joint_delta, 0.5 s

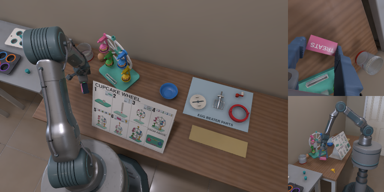R joints -29 46 114 70 13 13, 490 313 73, 12 31 -94, 77 57 29, 78. Torso joints 248. Base. Camera 41 -287 1161, 39 19 -90, 37 -93 -3

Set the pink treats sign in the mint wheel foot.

R459472548509301397486 B500500500
